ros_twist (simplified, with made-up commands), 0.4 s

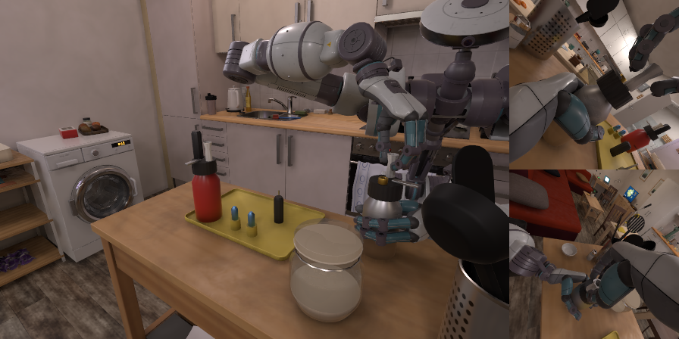R 526 -188 220, 0 -1 -100, 80 60 -1, 26, tips 21 35 153, 30 81 154, 5 82 154. L 548 -236 82, -2 -100 -8, -100 2 1, 44, tips 22 -22 152, 30 -89 154, 6 -82 153. Base. Camera 1152 -271 409, -88 -33 -34, -34 94 -3

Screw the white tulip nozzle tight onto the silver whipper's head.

right_twist: {linear: {x: -0.003, y: -0.006, z: -0.001}, angular: {x: 0.03, y: 0.01, z: 1.42}}
right_gripper: {position: 0.026}
right_thumb: {thumb_x: 0.000, thumb_y: 0.000, thumb_z: 0.000}
right_index: {index_x: 0.000, index_y: 0.000, index_z: 0.000}
right_middle: {middle_x: 0.000, middle_y: 0.000, middle_z: 0.000}
left_twist: {linear: {x: 0.000, y: 0.000, z: 0.000}, angular: {x: 0.00, y: 0.00, z: 0.00}}
left_gripper: {position: 0.028}
left_thumb: {thumb_x: 0.000, thumb_y: 0.000, thumb_z: 0.000}
left_index: {index_x: 0.000, index_y: 0.000, index_z: 0.000}
left_middle: {middle_x: 0.000, middle_y: 0.000, middle_z: 0.000}
cmd_vel: {linear: {x: 0.000, y: 0.000}, angular: {z: 0.000}}
